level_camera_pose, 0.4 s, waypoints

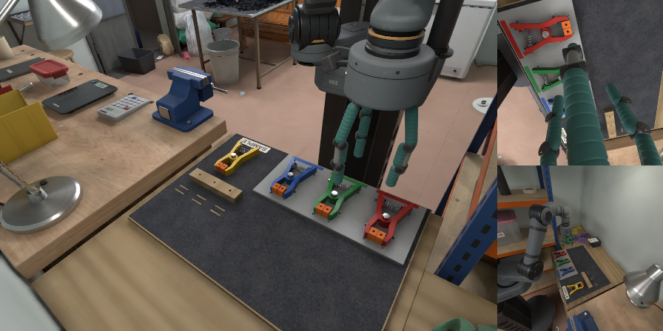R 170 343 379, 0 100 0, -15 0 -99, 80. Base. Camera 529, -4 65 76, 100 7 0
R542586345500600500485500401080 B500500500

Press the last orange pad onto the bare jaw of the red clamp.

done
